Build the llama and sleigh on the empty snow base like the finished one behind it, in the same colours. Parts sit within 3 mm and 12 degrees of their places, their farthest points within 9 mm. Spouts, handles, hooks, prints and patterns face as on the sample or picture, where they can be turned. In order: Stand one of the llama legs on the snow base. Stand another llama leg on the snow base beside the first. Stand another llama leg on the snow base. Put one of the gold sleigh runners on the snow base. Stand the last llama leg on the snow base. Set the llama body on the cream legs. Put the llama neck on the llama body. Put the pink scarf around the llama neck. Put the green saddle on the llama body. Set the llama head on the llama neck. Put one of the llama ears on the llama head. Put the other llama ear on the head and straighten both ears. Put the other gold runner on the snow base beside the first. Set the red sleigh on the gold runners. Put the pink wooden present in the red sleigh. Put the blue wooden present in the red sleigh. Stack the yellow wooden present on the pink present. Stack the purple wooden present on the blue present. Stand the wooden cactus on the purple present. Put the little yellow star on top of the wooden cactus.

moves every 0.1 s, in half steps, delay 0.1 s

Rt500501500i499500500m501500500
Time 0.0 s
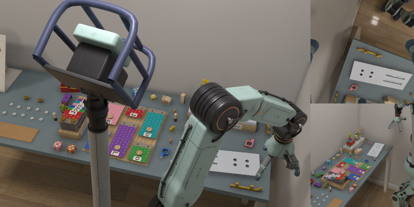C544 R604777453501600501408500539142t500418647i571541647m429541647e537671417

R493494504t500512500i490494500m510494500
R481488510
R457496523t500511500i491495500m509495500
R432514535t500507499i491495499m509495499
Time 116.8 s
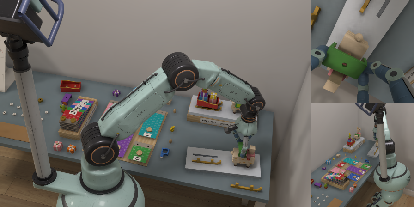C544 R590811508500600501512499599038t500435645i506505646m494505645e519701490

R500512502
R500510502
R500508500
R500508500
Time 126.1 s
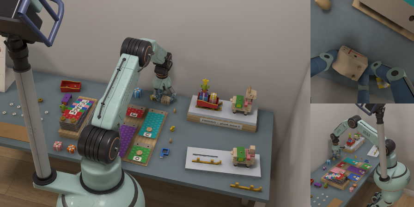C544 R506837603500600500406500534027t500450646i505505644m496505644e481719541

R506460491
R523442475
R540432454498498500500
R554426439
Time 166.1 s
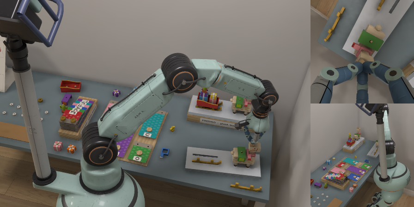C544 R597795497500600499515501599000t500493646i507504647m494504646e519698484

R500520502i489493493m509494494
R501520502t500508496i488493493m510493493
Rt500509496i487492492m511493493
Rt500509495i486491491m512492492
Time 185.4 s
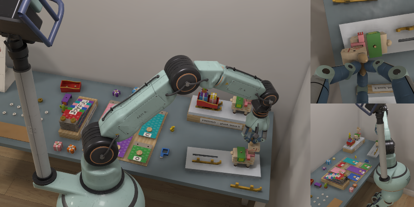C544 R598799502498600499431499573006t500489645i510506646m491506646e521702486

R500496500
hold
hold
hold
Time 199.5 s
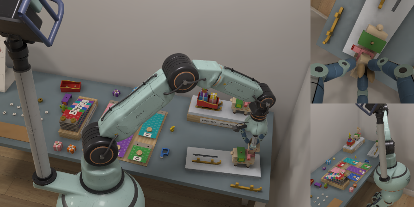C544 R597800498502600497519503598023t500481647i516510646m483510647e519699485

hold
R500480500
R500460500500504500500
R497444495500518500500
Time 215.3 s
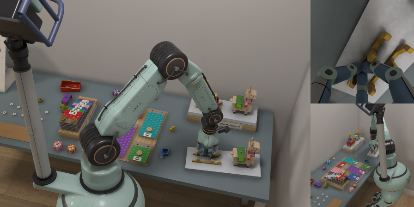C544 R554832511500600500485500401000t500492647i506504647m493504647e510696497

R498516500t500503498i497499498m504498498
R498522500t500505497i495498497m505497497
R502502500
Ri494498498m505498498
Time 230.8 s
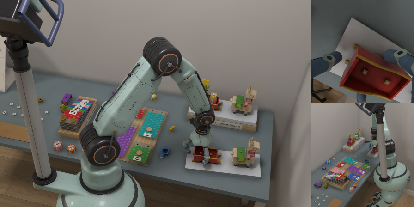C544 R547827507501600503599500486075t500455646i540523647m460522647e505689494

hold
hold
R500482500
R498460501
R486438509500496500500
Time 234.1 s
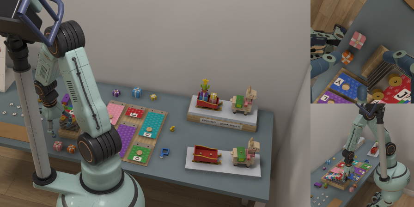C544 R388817529501600500515500599074t500455646i539523647m461522647e422680505

R496552499500498502500
R500526500
hold
hold
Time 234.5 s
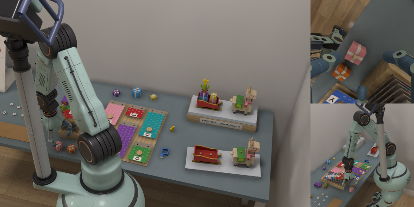C544 R387826529500600500514500599074t500455646i539523647m461522647e418685509

Rt500498500i492495500m508496500
Ri492495503m508495503
Ri491495502m508495502
Ri491495502m509495502
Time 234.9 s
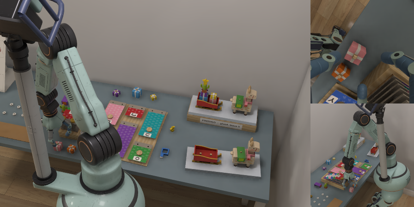C544 R387826529500600500514500599066t500454646i533519648m466519648e418685509

Ri488493500m512494500
Ri488493499m512493499
Ri487492497m513493498
Rm510494498
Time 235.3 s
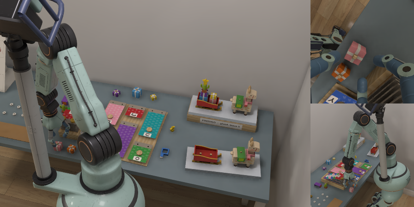C544 R387826529500600500514500599048t500453646i521512649m478513649e418685509

hold
hold
hold
R498516501i499500500
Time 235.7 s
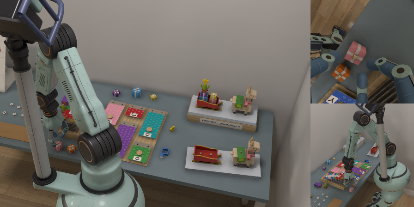C544 R387826529500600500514500599036t500453646i514508646m486508647e418685509

R495530503
R497534503
R500530502
R500518500
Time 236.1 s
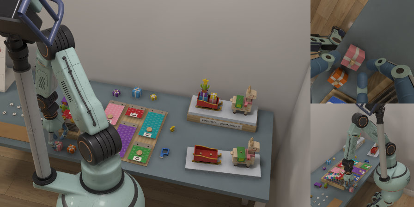C544 R387831529500600500514500599036t500453646i514508646m487508647e415688513

hold
R500500500
hold
Rt500505500i496498500m505497500
hold
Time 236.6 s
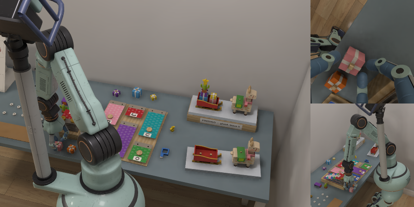C544 R387833529500600500514500599036t500453646i514508646m487508647e414690514

Rt500505500i496497500
Rt500505500i496497500m505497500
Rt500505500i496497500m505497500
Rt500499500i496498500m505497500
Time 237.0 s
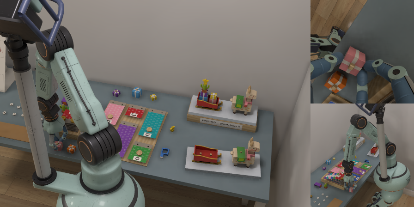C544 R387833529500600500514500599025t500459647i509505647m492505647e414690514

Rt500499500m500500499
Rt500507498i492495495m508494494
Rt500515497i485492490m515491489
Rt500520495i481489485m521488484
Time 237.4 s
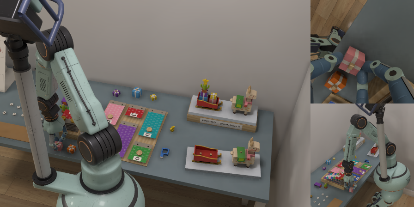C544 R387833529500600500514500599021t500459646i506504646m494504647e414690514

Rm520488485
hold
hold
R504480501500502500500
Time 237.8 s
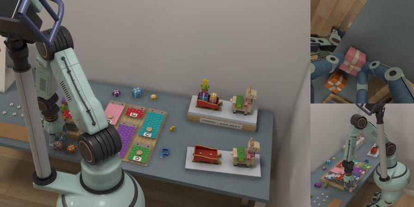C544 R387833529500600500514500599019t500461646i505503645m495503646e414690514

R510458502
R526432504500506502500
R541414508500512500500
R561404513500516500500
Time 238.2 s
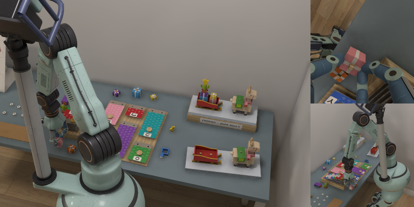C544 R389825530500600500516500599018t500461646i505503645m495503646e420684509

R579412513500520500500
R600442514500524500500
R614470515500528500500
R622486515499530498500
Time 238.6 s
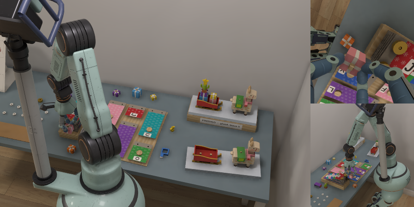C544 R410806533498600500533500594018t500461646i505503645m495503646e442671495

R625496512499532498500
R628500506500532498500
R627498504500532498500
R628500500499532498500
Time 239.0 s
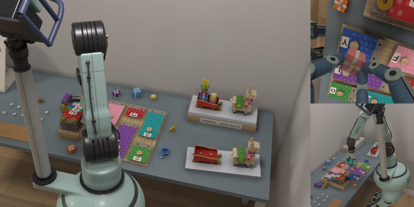C544 R433805536498600500552501586018t500461646i505503645m495503646e449669491

R630502497499534498500
R628502492500532498500
R626502489500532498500
R627504485499532498500
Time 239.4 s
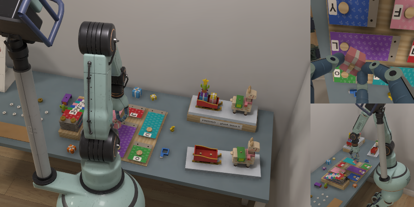C544 R464805535498600501573501569018t500461646i505503645m495503646e458669490

R628504482499532498500
R627506477499534498500
R628506473499534498500
R624508470499532498500
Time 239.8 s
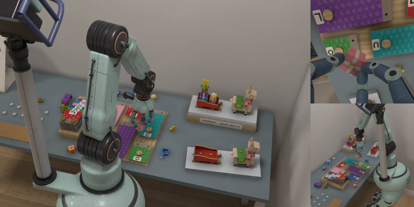C544 R492806531497600501587502549018t500461646i505503645m495503646e467671492

R625508466499534498500
R626510463498534500500
R623510458498532500500
R620510455499530498500
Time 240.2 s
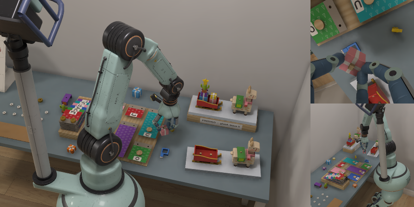C544 R519807524497600501597503526018t500461646i505503645m495503646e480676494

R619512451499532498500
R619514449498532500500
R616514446496532499500
R605512447497528497500
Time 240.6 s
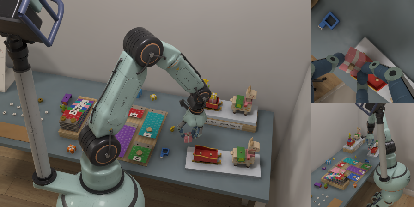C544 R544809514496600501600504503018t500461646i505503645m495503646e495682492

R594514451499526498500
R567520463499518498500
R541522477498512500500
R519516490
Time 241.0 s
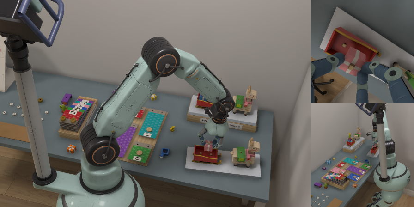C544 R562813505497600500599503486018t500461646i505503645m495503646e506688490

hold
hold
R500500500500500498500
hold
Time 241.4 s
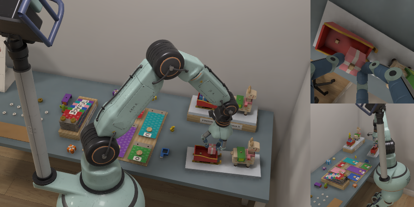C544 R564814504497600500599503484018t500461646i505503645m495503646e507689490

hold
hold
R500504502
R501508502498498501500
R501510502
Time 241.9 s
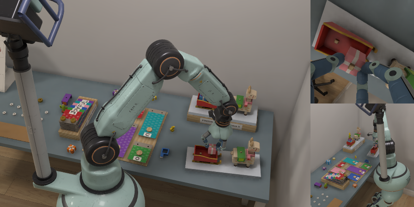C544 R564814504497600500599503484018t500461646i505503645m495503646e507690490

R500510502500500502500
R500510500
R500510500
R500510500
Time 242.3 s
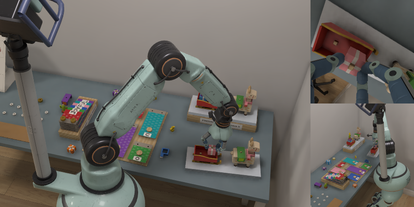C544 R564816505496600499599504485018t500461646i505503645m495503646e508691491

R500512500
R500512500
R500510500
R500510500
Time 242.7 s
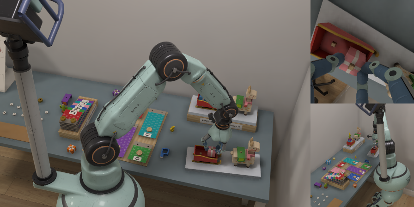C544 R564819505496600499599504485018t500461646i505503645m495503646e510692491

R500510500
R502508500
R502506499
R502508499
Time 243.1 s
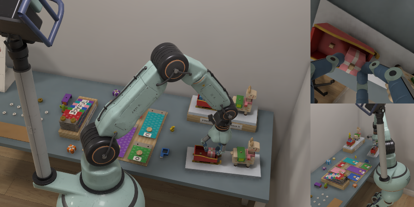C544 R564821505496600499599504485018t500460646i505503645m495503646e511693492

R500508500
R500510500
R500500500
hold
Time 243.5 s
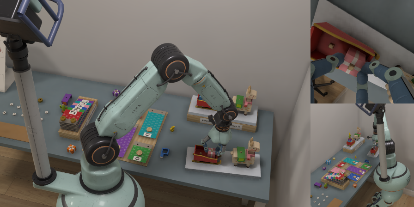C544 R564822505496600499599504485018t500460646i505503645m495503646e511694492

hold
hold
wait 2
Rt500491500i504503500m496502500
Rt500488500
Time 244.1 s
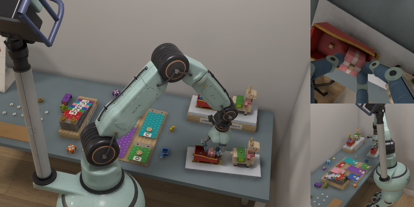C544 R564822505496600499599504485018t500460646i505503645m495503646e511693492

Rt500487500i504503500m496502500
Rt500493500i505503501m496503500
Rt500502500i506503501m495503500
Rt500506500i506503501m495503500
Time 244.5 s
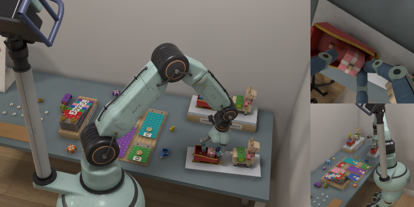C544 R564822505496600499599504485034t500448646i511506645m491505645e511693492

Rt500506500i505503501m494504501
Rt500504500
hold
hold
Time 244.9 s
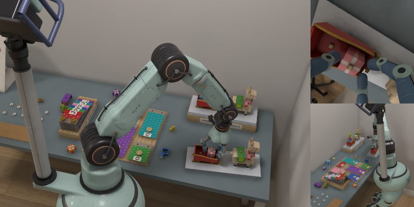C544 R564822505496600499599504485039t500454646i516509646m485509646e511693492

R500480500
R497460503500496500500
R477448525502480500500
R456448553502462499500
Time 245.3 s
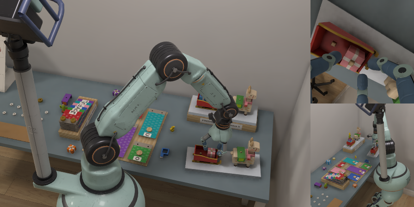C544 R563816505496600499599504488039t500455646i516510647m484510646e506689491

R437468575504446499500
R425490589504436499500
R421500596504430499500
R421502596506430499500
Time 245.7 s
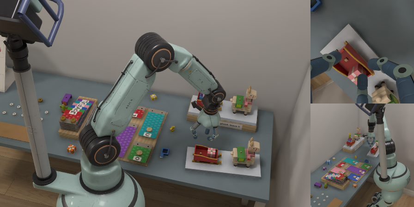C544 R551810520498600500597502524039t500455646i516510647m484510646e497685496

R419504598506430499500
R419504596505432497500
R422504594505430497500
R419506596505430497500
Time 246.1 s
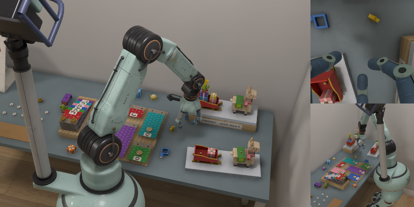C544 R530811544499600503566498575039t500455646i516510647m484510646e486684505

R419508596505430497500
R419510598505430497500
R421510596505432495500
R419512598505430495500
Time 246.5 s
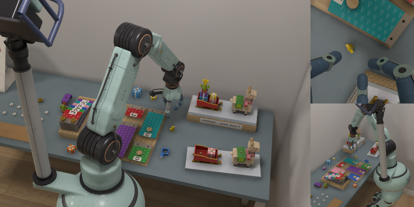C544 R512813565500600505519495598039t500455646i516510647m484510646e478686514

R419514598503428495500
R421514596503430495500
R421514596503430495500
R419516596503430495500
